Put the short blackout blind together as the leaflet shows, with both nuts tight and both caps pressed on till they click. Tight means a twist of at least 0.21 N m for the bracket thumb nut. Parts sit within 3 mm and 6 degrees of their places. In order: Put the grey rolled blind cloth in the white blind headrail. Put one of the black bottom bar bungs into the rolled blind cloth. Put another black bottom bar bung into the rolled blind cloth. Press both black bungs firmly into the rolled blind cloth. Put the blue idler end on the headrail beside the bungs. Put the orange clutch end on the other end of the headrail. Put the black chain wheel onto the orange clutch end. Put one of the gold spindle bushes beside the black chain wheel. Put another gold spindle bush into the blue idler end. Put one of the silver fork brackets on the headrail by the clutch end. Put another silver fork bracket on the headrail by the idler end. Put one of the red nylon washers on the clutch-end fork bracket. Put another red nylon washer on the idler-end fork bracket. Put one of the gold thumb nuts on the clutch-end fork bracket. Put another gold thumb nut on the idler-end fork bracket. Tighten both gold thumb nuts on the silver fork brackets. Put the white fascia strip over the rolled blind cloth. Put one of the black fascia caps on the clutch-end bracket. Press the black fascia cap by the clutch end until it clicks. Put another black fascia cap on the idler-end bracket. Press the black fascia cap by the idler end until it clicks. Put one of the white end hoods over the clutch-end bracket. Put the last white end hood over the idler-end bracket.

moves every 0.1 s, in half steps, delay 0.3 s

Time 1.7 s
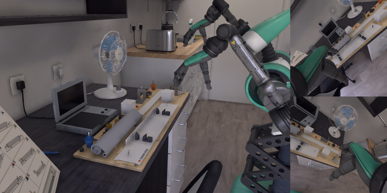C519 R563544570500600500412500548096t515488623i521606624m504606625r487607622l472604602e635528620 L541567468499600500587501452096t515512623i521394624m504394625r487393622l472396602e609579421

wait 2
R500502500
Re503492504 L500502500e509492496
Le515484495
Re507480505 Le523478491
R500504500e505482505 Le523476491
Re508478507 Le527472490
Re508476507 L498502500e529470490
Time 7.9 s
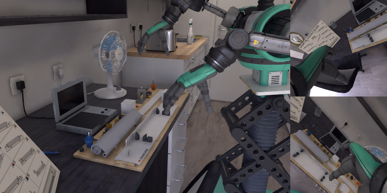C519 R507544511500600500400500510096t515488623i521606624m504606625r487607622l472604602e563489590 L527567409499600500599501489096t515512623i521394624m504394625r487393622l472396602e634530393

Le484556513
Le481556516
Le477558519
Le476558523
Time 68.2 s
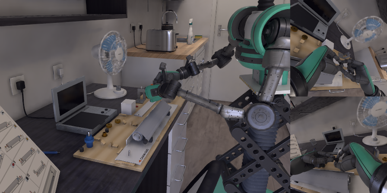C519 R513591538452553431413479544004t515533625i515562626m507544574r490540566l478538559e614571624 L510589532523520595594471483000t515464624i516444626m507455563r490458556l478458551e598589446

Rt502519493i504481493m500500497
Ri503481493m500500497r500500497l501501497
Rm500500497r500500497
Rm500500497l500500498
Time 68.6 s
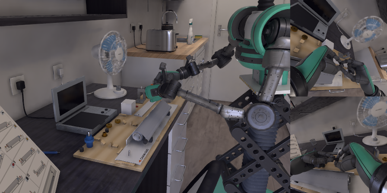C519 R513591538452553431413479544002t515535624i516560625m507544572r490540564l479539557e614571624 L510589533523520595594471483000t515464624i516444626m507455563r490458556l478458551e598589446

Rm500500497r500500497l500500498
Lt501495498i501505498
Rm500500497r500501497l500501498 Lt500499500i500501500
Lt500501500i500499500
Rm500500497r500501498l500501498 Lt500501500i500498500
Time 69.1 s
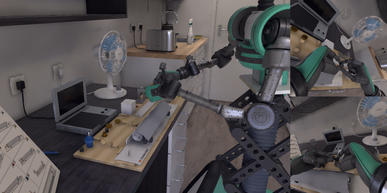C519 R513591538452553431413479544002t515535624i516560625m507544568r490540560l479540554e614571624 L510589532523520595594471483000t515464624i516444626m507455563r490458556l478458551e598589446

Lt500502500i500498500
Lt500503500i499497500
Rm500501499r500501499l500501500 Lt500508500i499492500m500501504r500500503l501502502
Lt500506500r500501504l500501503
Lt500503500m500501508r500503504l501502505
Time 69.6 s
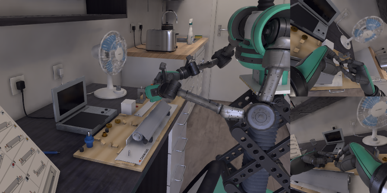C519 R513591538452553431413479544002t515535624i516560625m507544564r490541557l478541551e614571624 L510589532523520595594471483004t515467624i516442626m507455563r490458556l478458551e598589446

Lm500500505r500501505l500500504
Lm500499504l500500502
Lm500500502r500500504l500500502
L499496494m499500502r500500502
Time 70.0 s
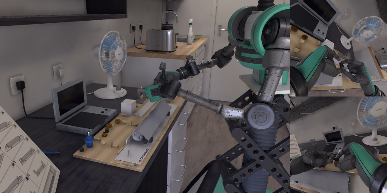C519 R513591538452553431413479544002t515535624i516560625m507545563r490542556l478542551e614571624 L510589532523520595594471483013t515473624i515434626m507456568r490459560l478460554e598589446

L495492487m499500502r500500502l500500502
R503502504 L491484469498500502500m500500502
R508504509502500500500 L488476451495500503500r500500501l501500501
R520508518508500498500 L485476430485504507500
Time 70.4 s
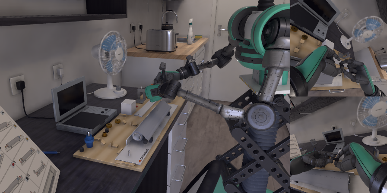C519 R513591538452553431413479544002t515535624i516560625m507545563r490542556l478542551e614571624 L510589532523520595594471483013t515473625i515434626m506456572r490460564l478460557e598589445

R535512529518502498500 L485480411476508513500m500500501
R548522535528502498500e523466532 L486486397469510517500l500501501
R554534534536502496500 L487494390467512519500
R553548528538502494500 L487498390465512520500
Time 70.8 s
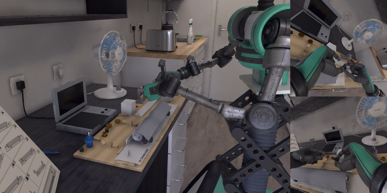C519 R515592540452555432413479544002t515535624i516560625m507545563r490542556l478542551e616570626 L508585523523525594595472484013t515473625i515434626m507456574r490459566l479460559e596587440

R549560520540502494500 L487504390465512520500
R541566512538502494500 L488506392465512518500
R533570503536500495500 L488512392465512518500
R522560495528500496500 L490516394465512520500
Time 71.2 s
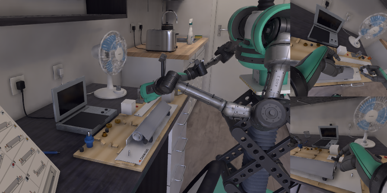C519 R525599547453570447413471539002t515535624i516560625m507545563r490542556l478542551e621565631 L505585501525549583597481482013t515473625i515434626m506456574r490459566l479461560e594580426

R511544492518500498500 L490522396465512520500
R504526491e493516487 L489528398465510520500
Re493506495 L490536402465510518500
L491550408465512518500
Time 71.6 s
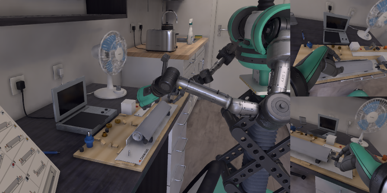C519 R532613549455583466412465532002t515535624i516560625m507545563r490542556l478542551e623568628 L503588478523571566597489478013t515473625i515434626m506456574r490459566l478461560e594572416

L493560418465512520500
R500500500 L497572437467510517500
L498576460469508517500
L498570482474508514500
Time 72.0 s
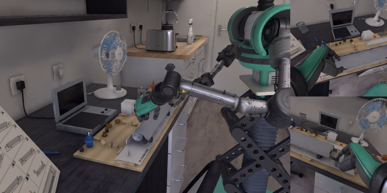C519 R533617548455584469412464531002t515535624i516560625m507545563r490542556l478542551e622570627 L501596456517588544596495473013t515473625i515434626m506456574r490459566l478461560e597567410

L501552496484506510500
L500528502491502506500
L501512504
L500502502498500500500
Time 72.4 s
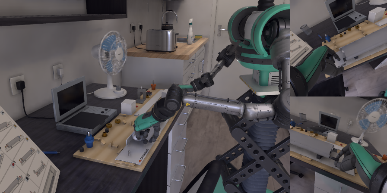C519 R533617548455584469412464531002t515535624i516560625m507545563r490542556l478542551e622570627 L500612446509597524594500467013t515473625i515434626m506456574r490459566l478461560e600567409

hold
R500500500502502500500
hold
R500500500500500500500
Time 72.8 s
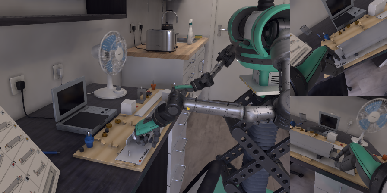C519 R533617548455584469412464531002t515535624i516560625m507545563r490542556l478542551e622570627 L500616446506598519594501466013t515473625i515434626m506456574r490459566l478461560e601568409

hold
hold
hold
hold
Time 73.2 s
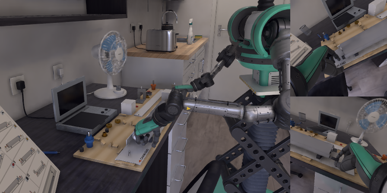C519 R533617548455584470412464531002t515535624i516560625m507545563r490542556l478542551e622571626 L500616446507598519594500465013t515473625i515434626m506456574r490459566l478461560e601568409

R498498498502500500500 L500500502
R497498496504502499500 L503500504
R497498495 L504502507
R497498495 L504504509
L504504509
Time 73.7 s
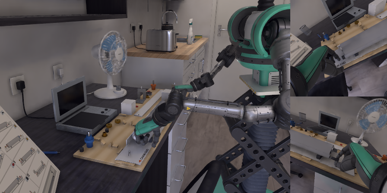C519 R532617548455584470412464531002t515535624i516560625m507545563r490542556l478542551e622571626 L500616446507598519594500466013t515473625i515434626m506456574r490459566l478461560e601568409

R500500498 L504502507
L503500504498500500500
hold
hold
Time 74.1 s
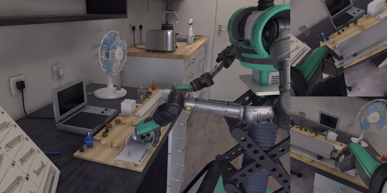C519 R532617547455585471412464531002t515535624i516560625m507545563r490542556l478542551e621572625 L500616448507598519594501466013t515473625i515434626m506456574r490459566l478461560e601569410

R500498498
R499500496
R498500492500502500500
R498500490500504500500
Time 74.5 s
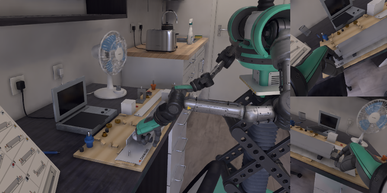C519 R532617547455585471412464531002t515535624i516560625m507545563r490542556l478542551e621572625 L501616448506598518594500466013t515473625i515434626m506456574r490459566l478461560e601569410

R498498488500504500500
R498498488500504500500 Li499500499
R498500488500504500500
R498500490
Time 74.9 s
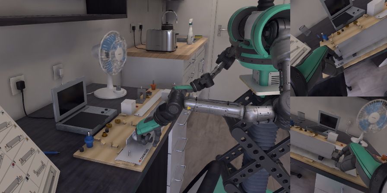C519 R532617546455585472413464533002t515535624i516560625m507545563r490542556l478542551e621574624 L501616448506598518594500466013t515473625i515434626m506456574r490459566l478461560e601569410

hold
hold
hold
hold
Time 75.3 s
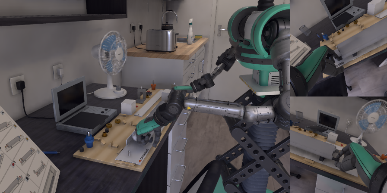C519 R531617544454585474413464535002t513535624i516560625m507545563r490542556l478542551e621576621 L500616448506598518594500466013t515473625i515433625m506456575r490459566l478461560e601569410

hold
R501500496496500501500t505517494r499501500 Li500500501
R499502494492500502500
R498502492492500502500 Li500501500
R498500490495498503500
R498500490
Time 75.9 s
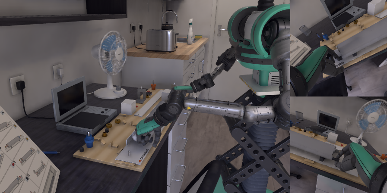C519 R531617544454584473414464536002t514535624i516560625m507545563r490543556l478542551e621576621 L501616448506598518594500466013t515473625i515433626m506456574r490459566l478461560e601569410

R498500490
Li501501500
hold
Rt506517494 Li501502500
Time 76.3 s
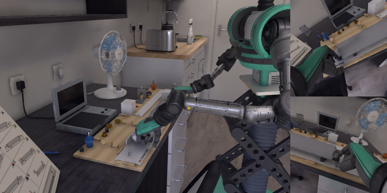C519 R531617544453583470414464536002t513535624i516560625m507545563r489543556l478542551e621576621 L500616447506598518594500466013t515473625i515433625m506456574r490459566l478461560e601569410

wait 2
R500500492498500500500
R500500492496500501500t507518494
R500500490496500501500
R498498488
R497498486 Li501502499
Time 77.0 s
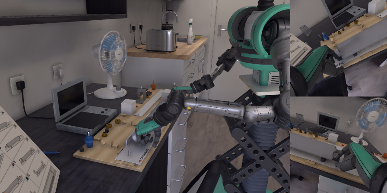C519 R531617543452583470414464537002t513535624i516560625m507545563r489543556l478542551e621576621 L500616447506598518594500466013t515473625i515433626m506456574r490459566l478461560e601569409

hold
hold
hold
hold
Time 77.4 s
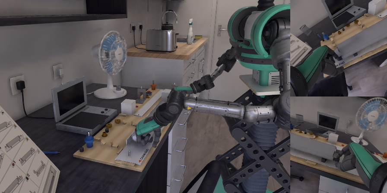C519 R530617543452582470415464537002t513535624i516560625m507545563r489543556l478542551e621577620 L500616447506598518594500466013t515473625i515433625m506456574r490459566l478461560e601569409

Rt508518494i503482493
hold
Li502503500
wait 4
Rt509518493
hold
hold
R499500496t504509497i501491497
R500500500500500500500t499500500i500499500
R500498500t500499500i500501500
R500498500t501499500i500501500
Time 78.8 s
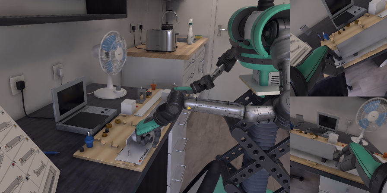C519 R530617542452582470415464537002t514536624i516560625m507545563r489543556l478542551e621577620 L500616447506598518594500467013t515473625i515433625m506456574r490459566l478461560e601569409

R501500506t501498500i500502500
R505500513t501497500i500503500
R508500521501500496500t501494500i500504500m500498503r500498503l501498502
R510498520502500491500m500499503r501498504l500499503e496480521 Li500501500
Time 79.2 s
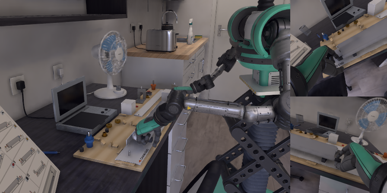C519 R530617543452582470414464537005t513534624i515562625m507545563r489543556l478542551e621577620 L500616448506598518594500466013t515473625i516434625m506456574r490459566l478461560e601569410

R509496514504500481500m499499507r500498507l501498505 Li499501500
R507496505506500472500m499499507r500499505l500499503
R506496499508498468500m500498504r500500504
R507496496507498466500m500500503r500500502l500500502
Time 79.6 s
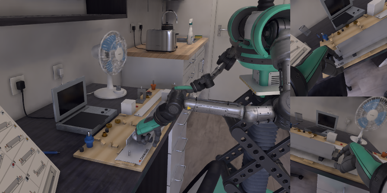C519 R532617546454584470413466537011t514529624i515566625m507544565r490541559l478541553e622574623 L501616448506598518594500466013t515473625i516434625m506456574r490459566l478461560e601569410

R507496496507498466500r500500502
R507496494507498466500r500500502 Li500500499
R505498495506498472500i500497500m500501502l501500501
R503498495506498480500i500496500l501500501
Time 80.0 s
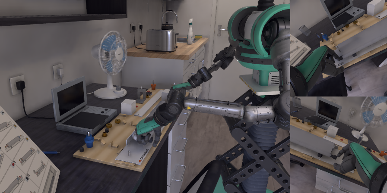C519 R534617547474593474408483535013t515527624i515568626m506542571r490540564l478540556e616573623 L501616448506598518594500466013t515473625i515435626m506456574r490459566l478461560e601569410

R504498497504500489500 Li499499500
Ri500497499l500499501
Ri500497499
R500500500 Li500499501
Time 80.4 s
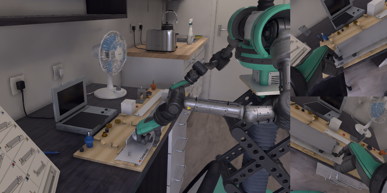C519 R536617546493597479406500534013t515527624i515568626m506543574r490540566l479540558e611574621 L501616448506598518594500466013t515473625i515435625m506456575r490459566l478461560e601569410

hold
hold
Ri500499500
hold
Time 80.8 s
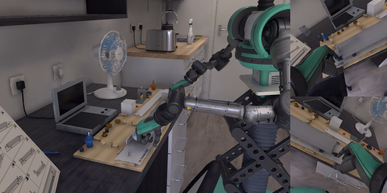C519 R536616546494598479406502534012t515527624i515565625m506543574r490540566l478539559e610574620 L501616448506598518594500466013t515473625i515434625m506456574r490459566l478461560e601569410

Ri500500499
Ri500500499
hold
Ri500501501
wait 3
R500500502 L500498498i500500499
R501498504498500500500i500501500 L497498495
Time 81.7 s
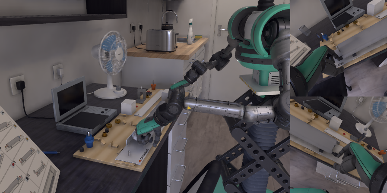C519 R536616546494598479406502534012t515527624i515566625m506544574r490540566l478539559e610574620 L501616448506598518594500466013t515473625i515433626m506456574r490459566l478461560e601569410

R500498500 L500498498
R499500494 L503500504
R498500490 L504500509i500500501
R496500491 L504500509
R496500491i500499500 L504502509
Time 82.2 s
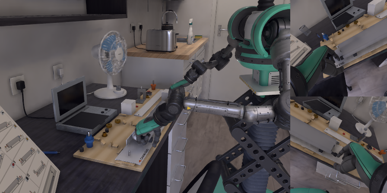C519 R536616546494597478406502534013t515527624i515567625m506544574r490540566l478539559e610574620 L500616448506598519594500466013t515473625i515434625m506456575r490459566l478461560e601569410

R496500489 L504502511
R495500485 L505502513
R494498481 L505504515
R495498478 L507504515
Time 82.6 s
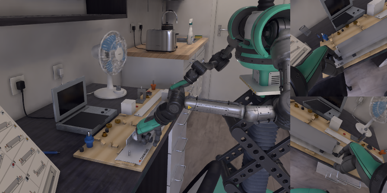C519 R536616545494598479406502534013t515527624i515567625m506544574r490540566l478539559e609575619 L501616448506598518594501466013t515473625i515433626m506456574r490459566l478461560e602569410

R495498477 L508504517
R494498473i501496499 L508504521
R494496471i501495499 Li501502499
hold
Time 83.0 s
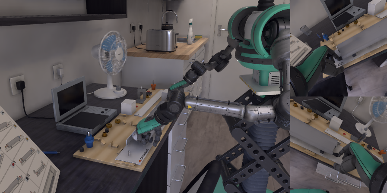C519 R535617545494598480407502536014t515527624i514569626m506544574r490540566l478539559e609576618 L501616448505598517594501467013t515473625i515433626m506456574r490459566l478461560e602569410

Ri502494499 L507504525
Ri502493499
Li502504500
Ri502492499 L509504525505506497500
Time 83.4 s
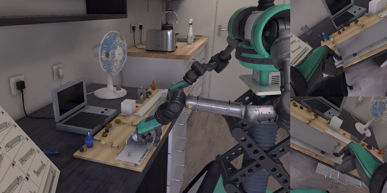C519 R535617544494598481407502537014t515527624i514570626m506544574r490540566l478539559e608577616 L501616448505598517595501468014t515473625i514432625m506456575r490459566l478461560e602569409

hold
Ri502491499 Li502504499
Li502505499
Ri502491498
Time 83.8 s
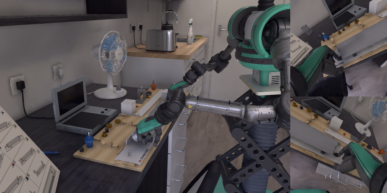C519 R535617543494598481407502537014t515527624i514569626m506544574r490540566l478539559e608577616 L501616448505598517595500468014t515473625i514432626m506456574r490459566l478461560e602569409

R498498480i502492498
Re492498500 Li502505499
L508502521
hold
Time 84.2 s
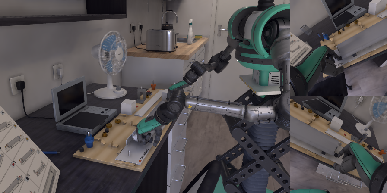C519 R534617543494598480407502536013t515527624i515566626m506544574r490540566l478539559e608577616 L501616448505598517595500468014t515473625i515433625m506456574r490459566l478461560e602569410

hold
R500496492i502494499 L505502515
R502496500 L502502510i502505500
R503498504 L501502504
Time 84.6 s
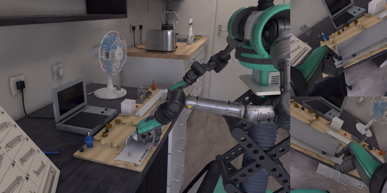C519 R534617543494598480407502536012t515527624i515566625m506544574r490540566l478539559e607576616 L501616449506598517595500468013t515473625i515433625m506456574r490459566l478461560e602569410

R505500505i502496499 L500502500i502504500
R505500505 L499502496
R505500505i501498499 L499502494
R504498507i500500499 L498502492
